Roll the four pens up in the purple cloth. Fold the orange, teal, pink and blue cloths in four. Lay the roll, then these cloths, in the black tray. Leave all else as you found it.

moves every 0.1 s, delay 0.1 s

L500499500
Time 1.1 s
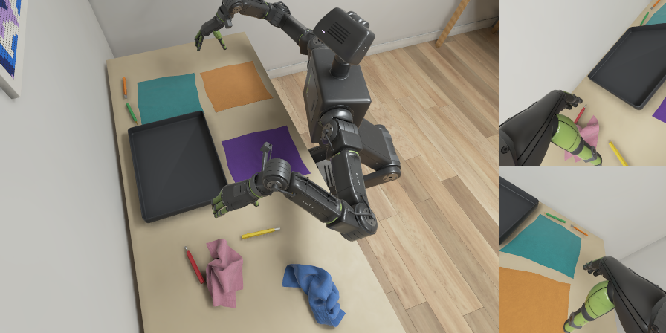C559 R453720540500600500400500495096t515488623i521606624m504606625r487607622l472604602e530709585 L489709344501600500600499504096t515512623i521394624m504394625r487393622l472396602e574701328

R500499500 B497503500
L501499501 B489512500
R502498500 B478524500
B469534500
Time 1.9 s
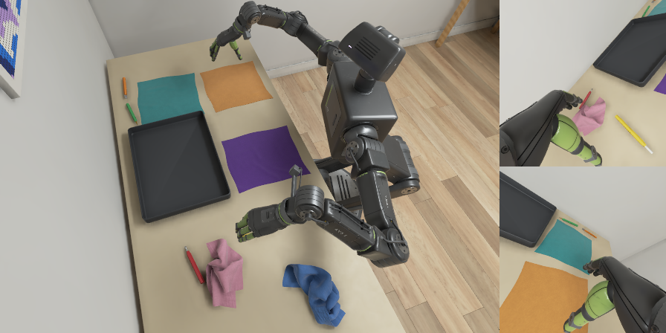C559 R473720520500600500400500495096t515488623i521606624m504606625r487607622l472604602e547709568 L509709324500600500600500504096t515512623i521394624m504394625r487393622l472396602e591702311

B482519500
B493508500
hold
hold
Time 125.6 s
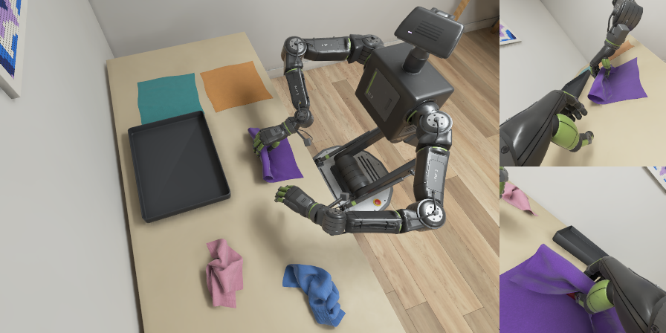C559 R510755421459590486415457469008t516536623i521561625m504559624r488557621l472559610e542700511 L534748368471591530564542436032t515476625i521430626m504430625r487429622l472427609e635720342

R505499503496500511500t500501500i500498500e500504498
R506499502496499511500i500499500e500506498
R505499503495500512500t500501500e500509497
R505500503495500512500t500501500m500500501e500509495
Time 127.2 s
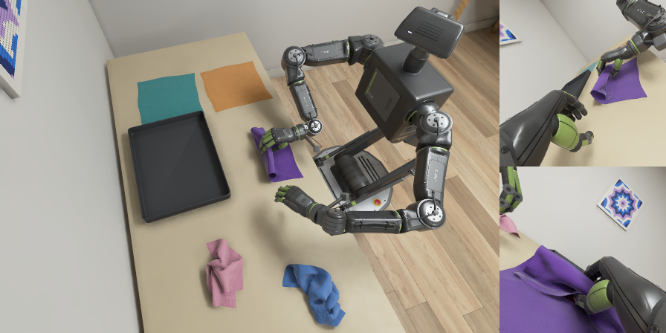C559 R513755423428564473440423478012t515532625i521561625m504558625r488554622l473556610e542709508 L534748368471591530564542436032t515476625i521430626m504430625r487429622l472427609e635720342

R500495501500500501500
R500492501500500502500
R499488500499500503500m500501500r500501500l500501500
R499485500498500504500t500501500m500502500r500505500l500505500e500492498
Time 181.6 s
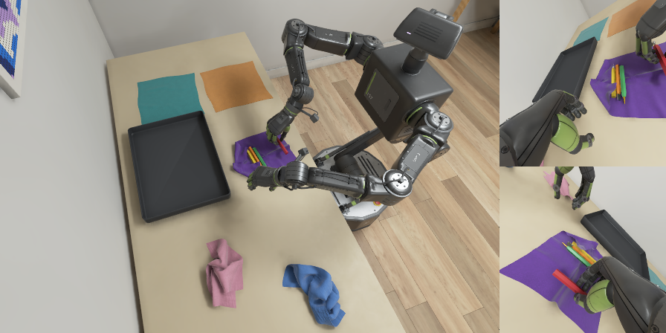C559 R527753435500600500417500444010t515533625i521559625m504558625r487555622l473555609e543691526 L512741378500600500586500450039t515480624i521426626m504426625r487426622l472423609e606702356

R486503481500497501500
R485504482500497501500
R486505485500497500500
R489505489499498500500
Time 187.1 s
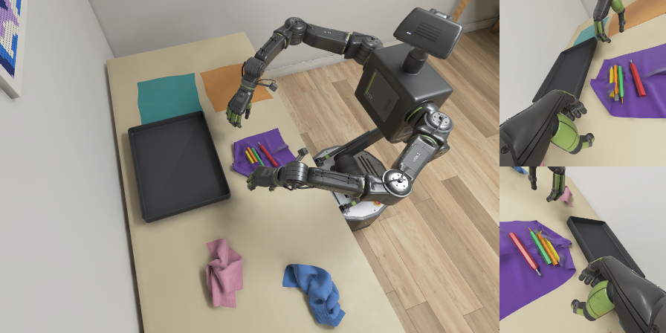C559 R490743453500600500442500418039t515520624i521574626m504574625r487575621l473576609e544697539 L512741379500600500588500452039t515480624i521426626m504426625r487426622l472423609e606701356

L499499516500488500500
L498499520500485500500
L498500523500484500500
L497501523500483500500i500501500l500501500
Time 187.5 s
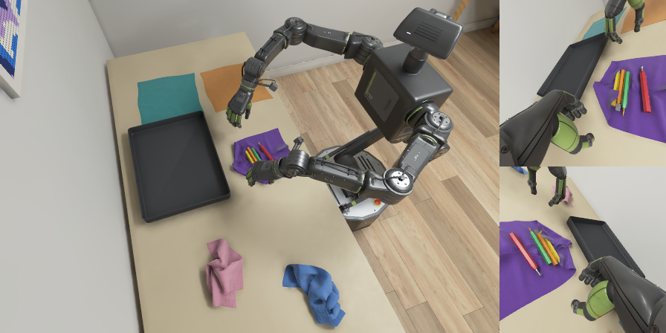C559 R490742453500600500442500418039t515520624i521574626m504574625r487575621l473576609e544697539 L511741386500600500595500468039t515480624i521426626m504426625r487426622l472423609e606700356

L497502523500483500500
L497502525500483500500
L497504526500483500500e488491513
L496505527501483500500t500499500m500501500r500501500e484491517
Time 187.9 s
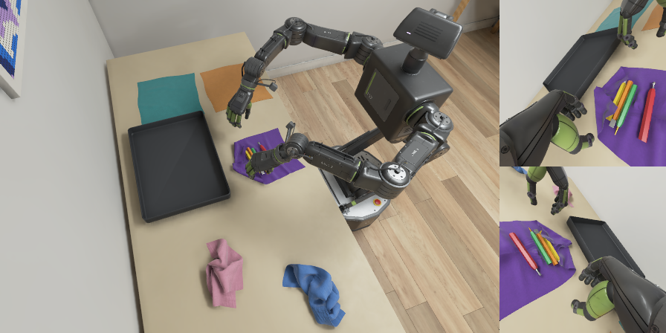C559 R490743453500600500442500418039t515520624i521574626m504574625r487575621l473576609e544697539 L509743397500600500600500496039t515480624i521427626m504426625r487426622l472424609e602695361

L495507527501484500500
L495509526500486500500
L495511522500490500500
L496512516500493500500
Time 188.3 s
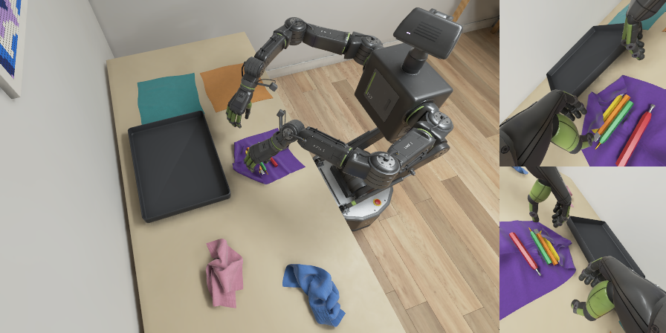C559 R490743453500600500442500418039t515520624i521574626m504574625r487575621l473576609e544697539 L507747407500600500599500515038t515480624i521427626m504427625r488426622l472424609e597694367

R502498500 L499513509500496500500
L501513504
L501511501
L501509500
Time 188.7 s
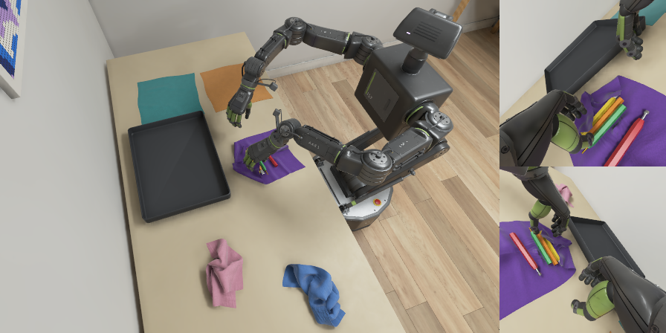C559 R490742453500600500442500418039t515520624i521574626m504574625r487575621l473576609e544697539 L506753411500600500598500520038t515479624i521427626m504427625r488426622l472424609e593696371

L501507500
L501505500
R501499500
hold
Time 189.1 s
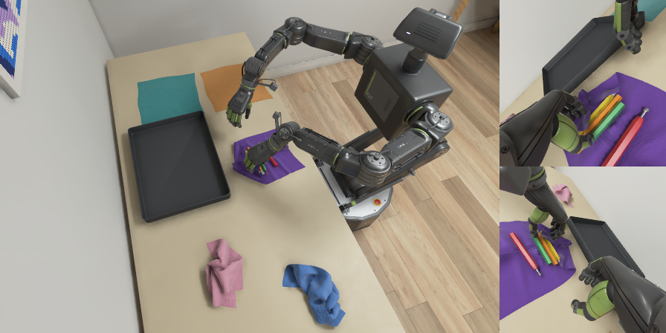C559 R490742453500600500442500418039t515520624i521574626m504574625r487575621l473576609e544697539 L506756411500600500598500520038t515479624i521427626m504427625r488426622l472424609e593698371

hold
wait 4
L500499499t500497500i500502500m500501500r500502500l500502500
L499499499t501493499i500504499m500502499r500504500l500505500
L498499500t500499500i500501500m500501500r500504500
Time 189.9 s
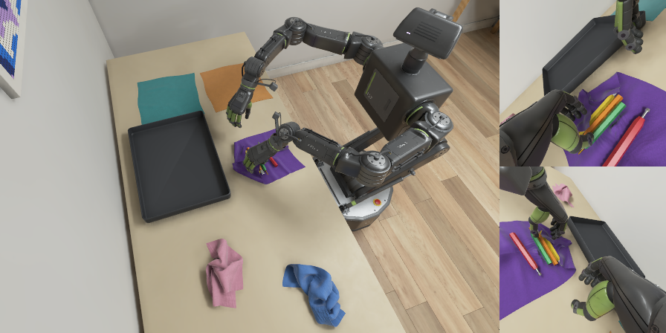C559 R490742453500600500442500418039t515520624i521574626m504574625r487575621l473576609e544697539 L506756410500600500598500520036t515478624i521428626m504427625r488427622l472425609e593699371

L499499500t500496500i500503500m500502500r500505500l500505500
L499499499i500503500m500504500
L499499499i500505500m500505500r500505500l500504500
L499499499t500497500i500505500m500505500
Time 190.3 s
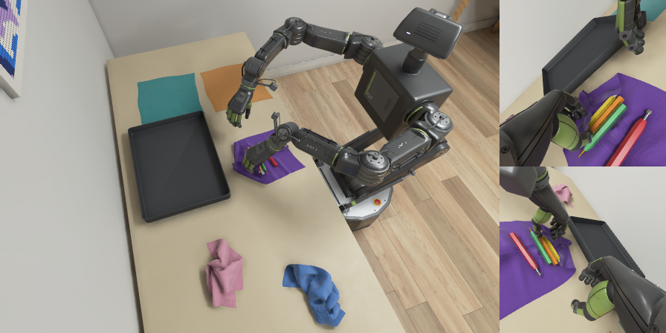C559 R490742453500600500442500418039t515520624i521574626m504574625r487575621l473576609e544697539 L505756410500600500598500520026t515473624i521432625m504432625r488433622l472431609e592699371

L499499499t500496500i500504500m500504500r500505500l500505500
L499499500i500505500m500504500r500503500
L499499500t500496500i500505500m500504500r500504500l500505500
L499499499t500497500i500505500m500504500
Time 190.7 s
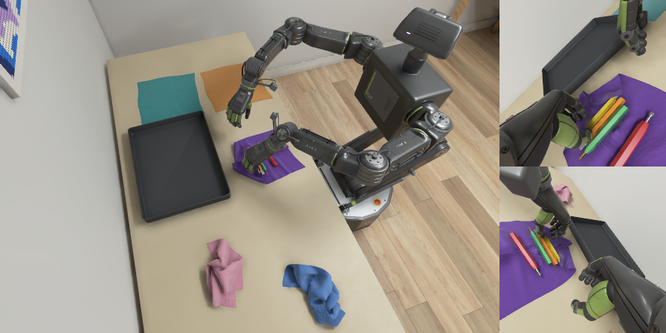C559 R490742453500600500442500418039t515520624i521574626m504574625r487575621l473576609e544697539 L504756410500600500598500520017t515470624i521438625m504437625r488438622l472437609e592699372

L499499499t500496500i500505500m500505500r500504500l500504500
L499499500t500496500m500505500r500503500
L499499500t500496500i500505500m500505500r500505500l500505500
L499499499t500496500i500505500m500505500r500505500l500505500
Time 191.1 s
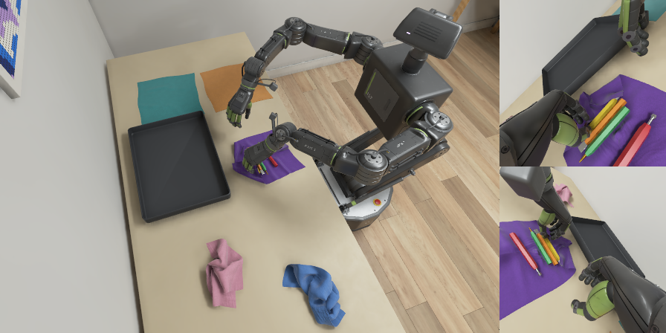C559 R490742453500600500442500418039t515520624i521574626m504574625r487575621l473576609e544697539 L503756410500600500598500520008t515466624i521443625m504442625r488442622l472440609e592699372

L499499499500499501500t500496500i500505500m500505500r500506500l500505500
Lt500496500i500506500m500505500r500506500l501505500
L501499500500500500500t500496500i500506499m500505500r500506500l501505500
Lt500495500i500506499m500505500r500505500l500505500
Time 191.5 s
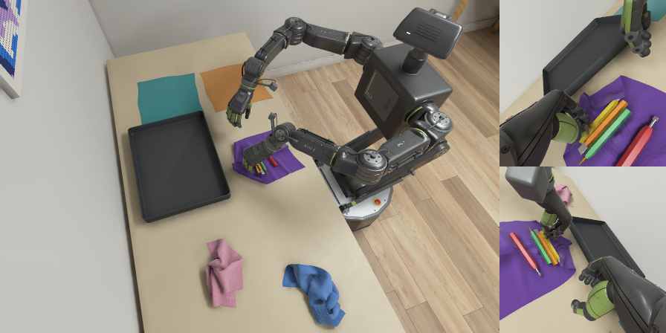C559 R490742453500600500442500418039t515520624i521574626m504574625r487575621l473576609e544697539 L502756410500600500598500520000t516462625i522448626m504448626r487450622l472447609e591700373

Lt499494500m500506500
Lt500494499i499504499m500502499l500502500
Lt501487496i499507497m500504498
Lt502480493i498510496m501505497
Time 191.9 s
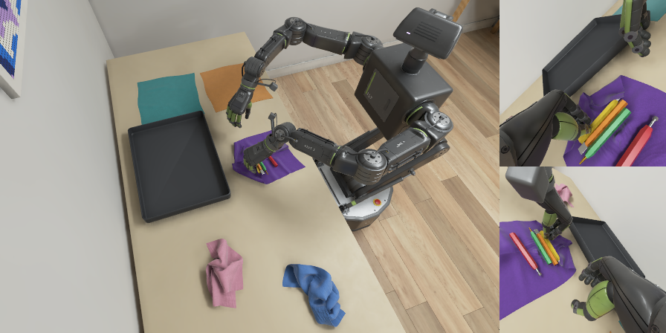C559 R490742453500600500442500418039t515520624i521574626m504574625r487575621l473576609e544697539 L502756410500600500598500520000t515462626i522450626m504450626r487453622l472451609e591700373

Lt502479492i498512495m501506497
Lt502481493
hold
hold
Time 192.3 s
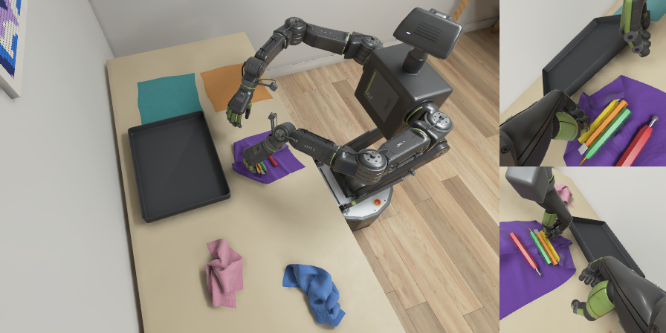C559 R490742453500600500442500418039t515520624i521574626m504574625r487575621l473576609e544697539 L502756410500600500598500520000t514460625i521449626m504452625r487453622l472451609e591700373

hold
R506499499500501500500t500502500i500498500r500498500l500498500 L501497499
R513499498t500506499i500496499m500498499r500494500l500494500 L501496499t502483494m500504498e500495501
R520500498500502501500t500504500i500494500m500495500r500495500l500495500 L502495499t502488496i500508497m500501499r500498500l500498500
R524501497500503501500t500504500i500495500r500495500l500495500e503493508 L502494500t501496498i500501499m500496500r500494500l500495500
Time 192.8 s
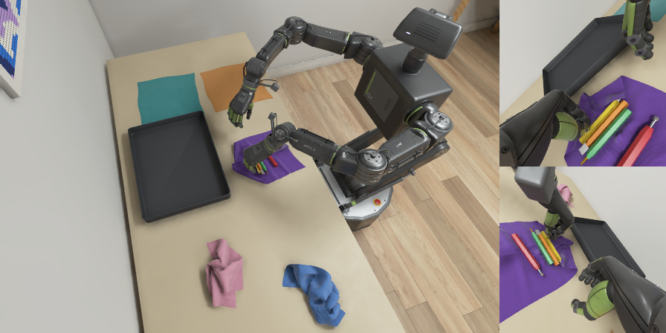C559 R492743453500600500441500419036t515522624i521572625m504574625r487573621l473574609e544697540 L502755410500600500598500520000t514460625i521449626m504452625r487453622l472451609e591699373

R526502495499503500500t500502501i500496501m500496501r500495500l500495500 L502494499t501505499i500492500m500489500r500491500l500489500
R525503495499503500500t500508500i500495500m500495500r500495500l500495500 L502494498t501505500i500493500m500493500l499493500
R525506494500503500500t500503500i500494500m500495500r500495500l500495500 L502494498t501511500i500488500m500489500r500492499l500491500
R524507493500502500500t500504500i500493500m500495500r500495500l500495500 L502494498t500506500i500494500m500495500r500493500l500494500
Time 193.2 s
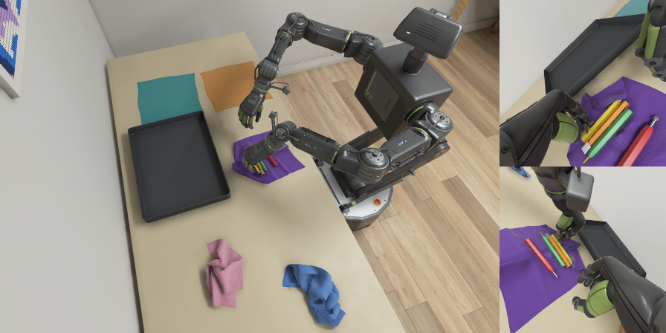C559 R502744451499600499438499422026t515526624i521566626m504568625r487566621l473568609e545695543 L503753409500600500598500520002t515461624i521445625m504444625r487445622l472442609e592697373

R523508492500502500500t500503500i500495500m500495500r500495500l500496500 L502494498t500510500i500490500m500491500r500489500l500492500
R522510492m500495500 L503494498t500506500i500495500m500495500r500493500l500493500
R521511491t500504500 L502494498500501499500t500510500i500490500m500490500r500490500l500490500
R520513490500500500500t500502499i500498499m500499499 L501495497500502497500t500505500i500495500m500495500r500495500l501494500
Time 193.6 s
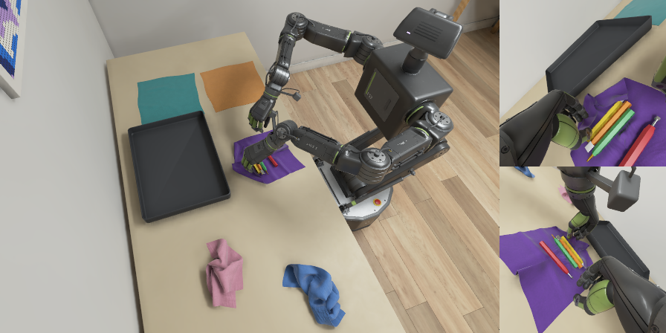C559 R512748448499600499435499424014t515531624i521560626m504561625r487560621l473563609e545695543 L503751408500600500598500520021t515471624i521435625m504435625r487435622l472434609e593696372

R516515490t500507498i500496498m500499499e497504490 L500496497501505494500t500511500i500490500m500490500r500490500l500489500
R512515491t500501500i500499500m500499500e497504490 L500496497502508492500t500506500i500495500m500495500r500495500l500495500
R509512493t500504499i500498500m500498500e498504494 L500497497501507493500t500509500i500492500m500492500r500492500l500492500
R506509495t501506498i500497499m500498499 L500498498501505494500
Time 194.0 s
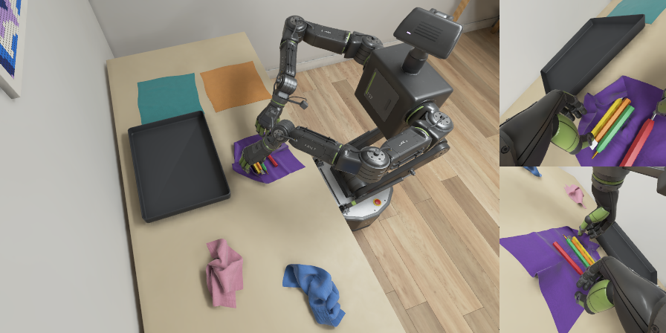C559 R519755443499600499435499424008t515536623i521557625m504559625r487560621l473562609e544697539 L503749407510600501599490512041t515481624i521425625m504425625r487425622l472423609e591696374

R503504498t500499501i500502500m500500501
Rm500501501
Rt499495502
hold
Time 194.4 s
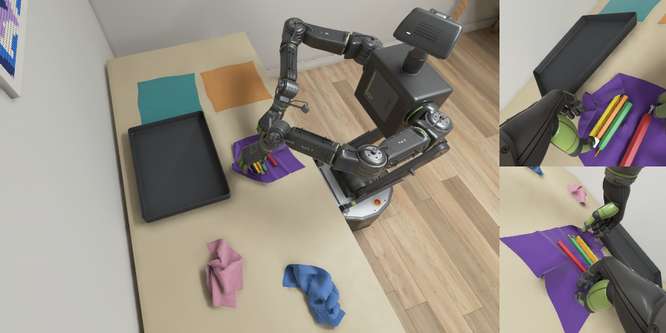C559 R520757443499600499435499424009t515535624i521559625m504559625r487560621l473562609e544698538 L503749407514599501599486509050t515486624i521421625m504421625r487421622l473419609e590697375

Lt500498500r500504500l500504500
L500500500t500499500i500501500m500501500r500501500l500501500
L500502500i499500500m499500500r500504500l500504500
L500503500t500495500i500503500m500501500r500504500l500504500
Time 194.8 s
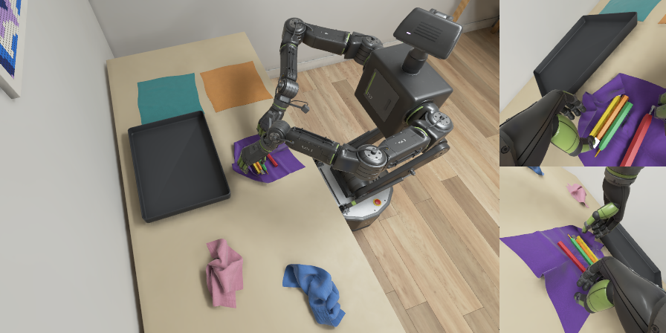C559 R520757443499600499435499424010t515534624i521559625m504559625r487560621l473562609e544698538 L503750407514599501599486509048t515485624i521421625m504421625r487423622l472421609e590697375

L499503499i500505500m500505500
L498503499
L498502500t500496500i500505500m500505500r500504500l500503500
L498502500i500504500m500505500r500503500l500503500
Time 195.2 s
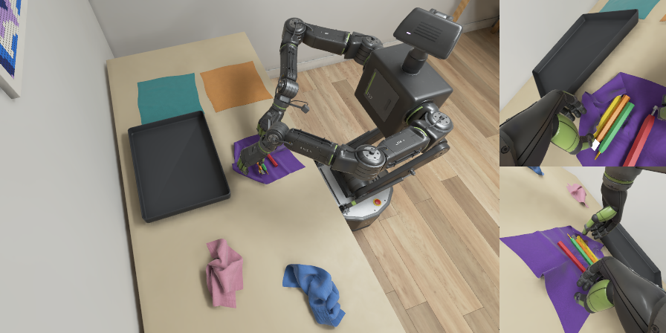C559 R520757443499600499435499424010t515534624i521559625m504559625r487560621l473562609e544698539 L502752406514599501599486509039t515480624i521426625m504426625r487427622l472425609e590698376

L498501500t500497500i500504500m500505500r500505500l500504500
L498501500t500497500i500504500m500505500l500504500
L499500500t500497500i500504500m500505500r500505500l500505500
L499500500t500497500i500504500m500505500r500504500l500505500
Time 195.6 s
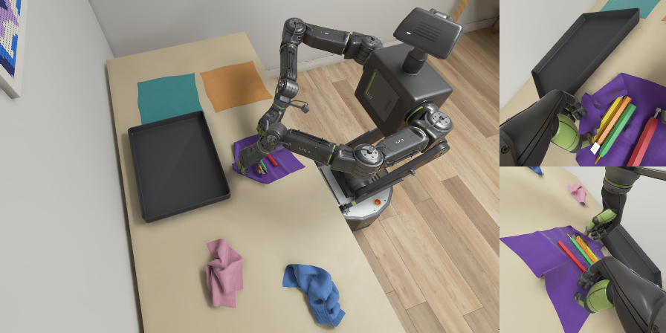C559 R520757443499600499435499424010t515534624i521559625m504559625r487560621l473562609e544698539 L501753406514599501599486509030t515477624i521431625m504431625r487432622l472430609e589699377

L498500500t500491500i500504500m500505500r500505500l500505500
L498500500t500496500i500504500m500505500r500505500l500505500
L498499499t500492500i500504500m500505500r500505500l500506500
L498499499t500497500i500504500m500505500r500505500l500505500
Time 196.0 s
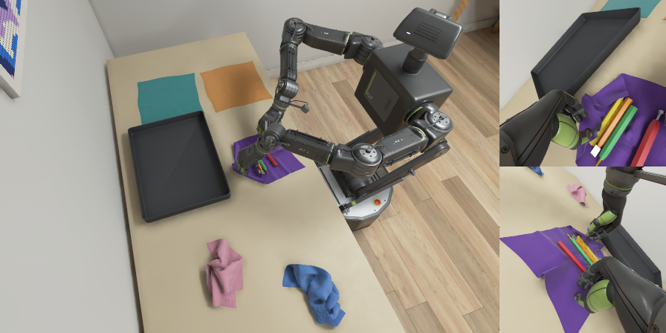C559 R520757443499600499435499424010t515534624i521559625m504559625r487560621l473562609e544698539 L499753406514599501599486509019t515470624i521436625m504438625r487438622l472436609e588699378

L498499500t500497500i500505500m500505500r500505500l500506500
L498499500t500497500i500505500m500505500r500505500l500506500
L498499500t500496500i500505500m500505500r500505500l500506500
Lt500496500i500505500m500505500r500505500l500505500
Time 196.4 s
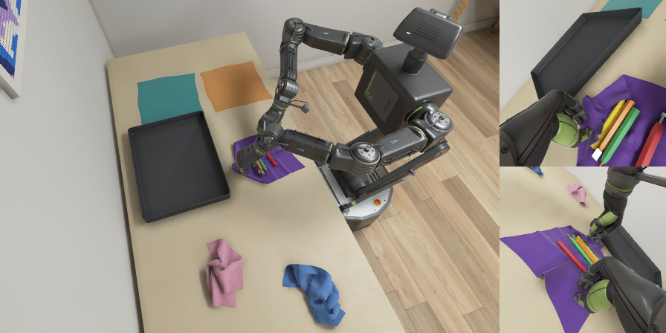C559 R520757443499600499435499424010t515534624i521559625m504559625r487560621l473562609e544698539 L498753406514599501599486509007t515466624i521442625m504445625r487445622l472444610e587700380

Lt500496500i500505500m500505500r500504500
L501499499t500496500i500505500r500503500
Lt500496500i500505500
Lt500496500i500503500
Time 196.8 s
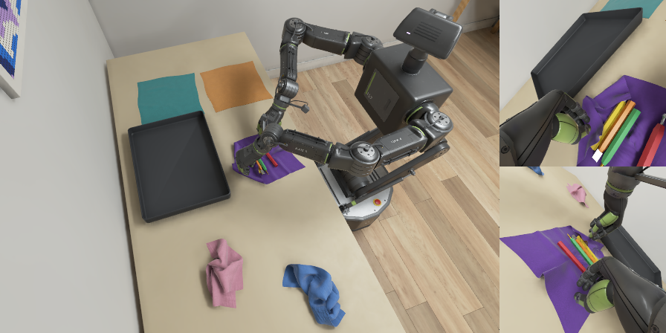C559 R520757443499600499435499424010t515534624i521559625m504559625r487560621l473562609e544698539 L498753406514599501599486509000t515461624i521447626m504449625r487449622l472447610e587700380

Lt500498500
Lt500494498i500504498m500502499
hold
Lt500495498m500501499
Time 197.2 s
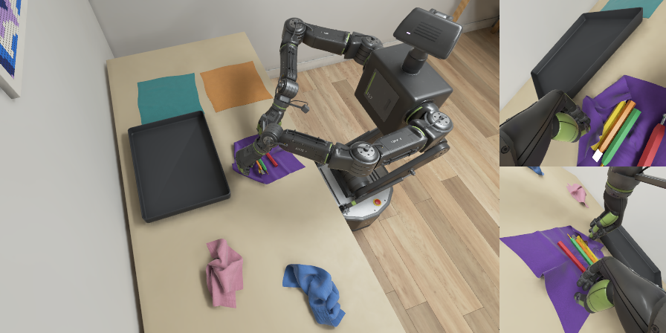C559 R520757443499600499435499424010t515534624i521559625m504559625r487560621l473562609e544698539 L498753406514599501599486509000t515460624i521451625m504450625r487449622l472447610e587700380

Lt501496499
Lt501495499
hold
hold
Lt501495499i499500500
Lt501496499i500499500
hold
Lt501496498
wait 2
Lt500495499
L503498501499501499500t500496499i500496501m500499501r500499500l500499500
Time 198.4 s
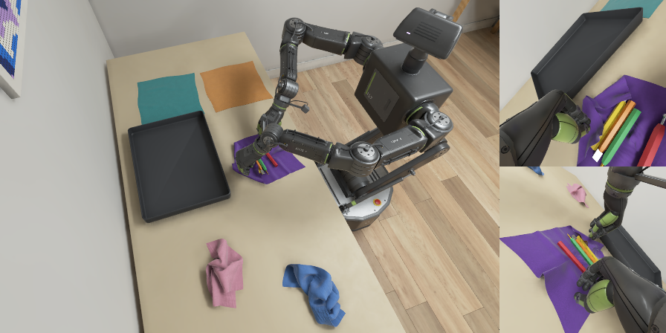C559 R520757443499600499435499424010t515534624i521559625m504559625r487560621l473562609e544698539 L498753406514599501599486509000t514461624i521451625m504451624r487449622l472447610e587700380

L506497501497501498500t500500499i500494501m500495501r500496500l500496500
R501500500 L510496503495501496500t500507500i501489501m500489501r500490500l499491500
L514496504492502493500t500521500i501475500m500477500r500479501l501483500
R501501500 L516497505491502492500t501509501i500489500m500491500r500491500l501493500
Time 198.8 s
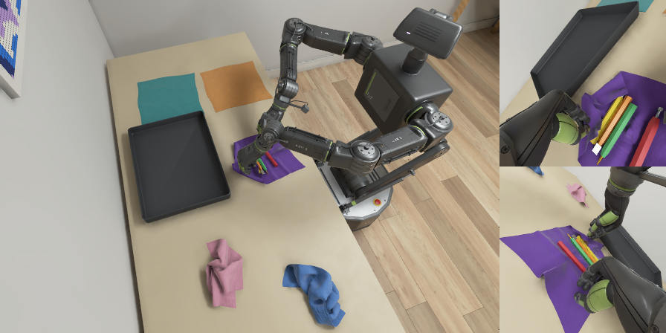C559 R520758443499600499435499424010t515534624i521559625m504559625r487560621l473562609e544698539 L501752407518598496598482508005t514464624i521445626m504443625r487443622l472441610e587699381

R501502500 L516499505492502493500t501515500i500484499m500486500r500486499l501485500
R501502500 L514502504495501495500t501515500i500485499m500485500r500485499l500484500
R502502499 L508505503t500514500i500485499l500484500e499498502
L504507501r500491500l500490499
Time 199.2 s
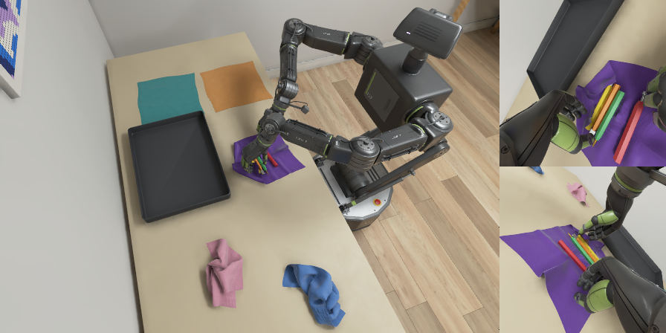C559 R520759443499600499435499424010t515534624i521559625m504559625r487560621l473562609e544699538 L507753408527595485596474508046t515484625i522423626m504423626r487423622l472421610e586696383

R501501500 L502507500
R501501500 L502506499
R501502500 L502505500
R501501500 L502504500
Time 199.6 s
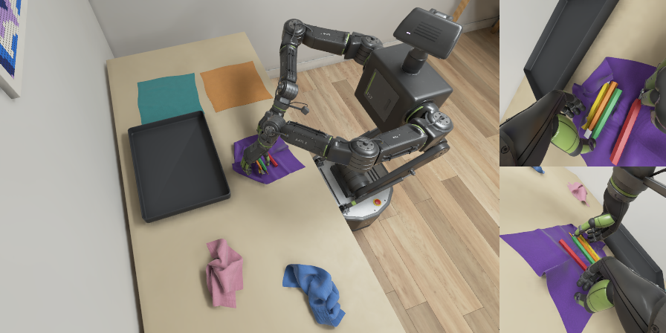C559 R520760442499600499435499424010t515534624i521559625m504559625r487560621l473562609e544699538 L507756408527595485596474508056t515489625i521418625m504418625r487417622l472415609e586697382

R501501500 L501503500
R501502500
hold
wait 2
Rm501501500 L501500499
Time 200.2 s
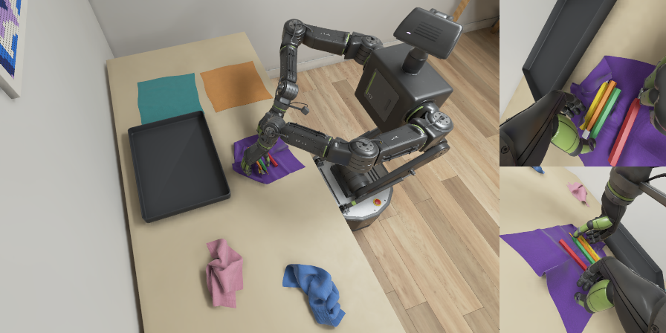C559 R520760442499600499435498424010t515534624i521559625m504559625r487560621l473562609e544699538 L507757408527595485596474508056t515489625i521418625m504418625r487417622l472415609e586698382

hold
L499500496
Rt501500500 L498500493
Rm499500500 L497500490
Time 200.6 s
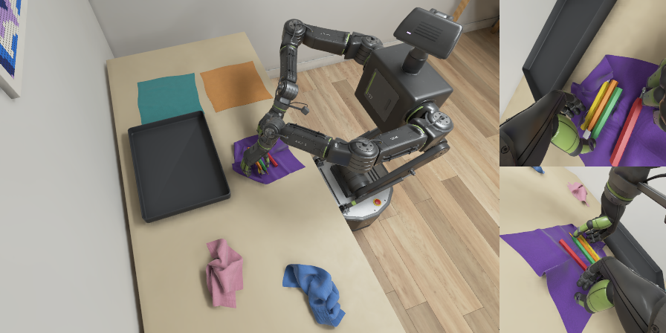C559 R520760442499600499435499424010t515534624i521559625m505560625r487560621l473562609e544699538 L507758407527595485596474508056t515489625i521418625m504418625r487417622l472415609e586698382

L496499488
L496499487
L496500488499500501500
L496500487499500503500
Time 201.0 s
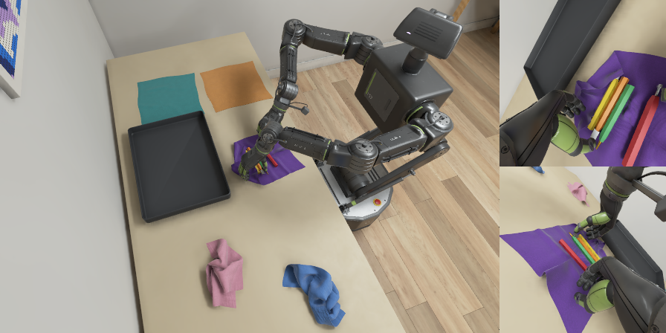C559 R520760442499600499435499424010t515534624i521559625m504559625r487560621l473562609e544699538 L504758402526595485596475508056t515489625i521418625m504418625r487417622l472415609e586699382

L496500487499500505500i499500500
L497500488500500504500
Rt501500501 L498500492500500503500
L499500496500500502500
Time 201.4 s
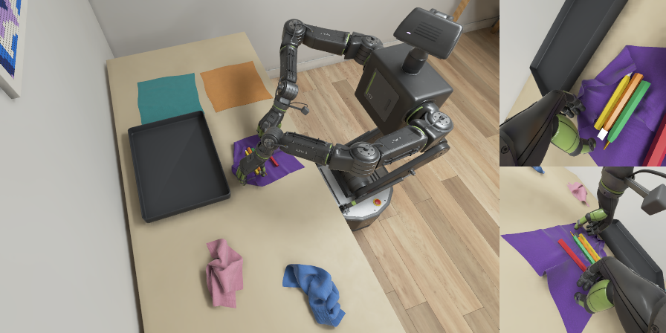C559 R520760442499600499435499424010t515534624i521559625m504559625r487560621l473562609e544699538 L502758397521597485598480508056t515489625i521418625m504418625r487417622l472415609e588700379

hold
L501499500
Li501499501
Rt501499500
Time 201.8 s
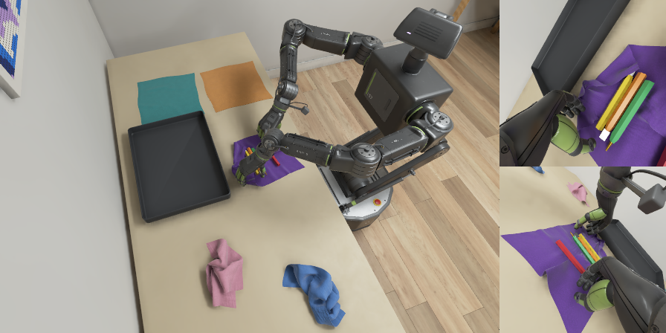C559 R520760442499600499435499424010t515535625i521559625m504559625r487560621l473562609e544699538 L502758397520597485598481508056t515489625i521418625m504418625r487417622l472415609e588700379

L501497500499500499500
L501495500499500497500
L502492501499501496500
L504489503498501495500i500500499
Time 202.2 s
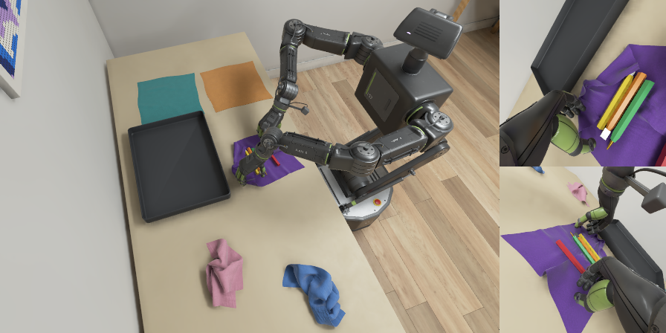C559 R520760442499600499435499424010t515534625i521559625m504559625r487560621l473562609e544699538 L502757397523596484597478508056t515489625i521418626m504418625r487417622l472415609e587700380

L509490506
L515494509499500498500
L516499507e506494491
R501502500t500499500 L511504505e504497494
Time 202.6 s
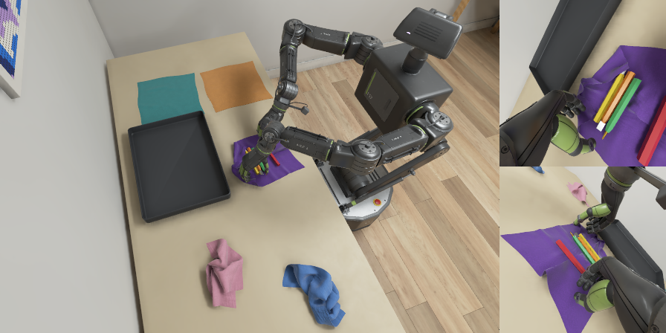C559 R520760442499600499435499424010t515534625i521559625m504559625r487560621l473562609e544699538 L507754399527594481596474508056t515489625i521418625m504418625r487417622l472415609e587697380

L506507502e502500497
L502508501e501505499
L501506500e500505500
L501504500
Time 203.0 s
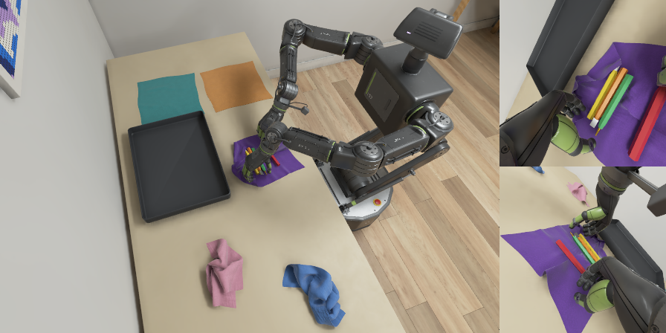C559 R520760442499600499435499424010t515534624i521559625m504559625r487560621l473562609e544699538 L509758400527594481596474508056t515489625i521418625m504418625r487417622l472415609e588697378

L501501500
hold
L501501500
Li500499501
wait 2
L501501499
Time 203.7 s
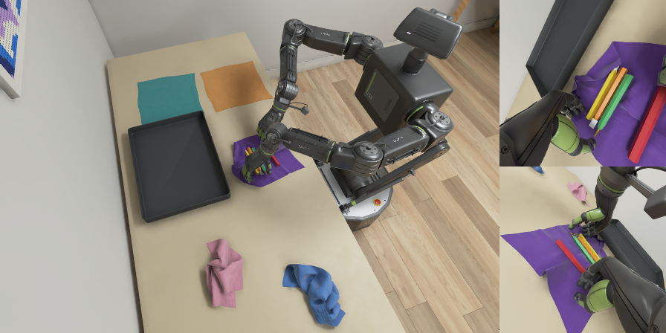C559 R520760442499600499435499424010t515534624i521559625m504559625r487560621l473562609e544699538 L509758400527595481596475508055t515489625i521419626m504418625r487417622l472415609e588697378

L500501497i500498500
L499501494
L497501491
L496501488i500497500
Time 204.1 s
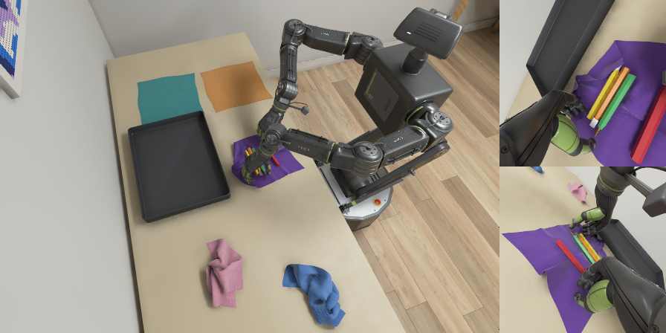C559 R520760442499600499435499424010t515534624i521559625m504559625r487560621l473562609e544699538 L508758399527595481596474508055t515489625i521419626m504418625r487417622l472415609e588698378

L495501487500500500500
L495501487i500496500
L496502487500500501500
Rt501500500 L496502487500500502500i500496500
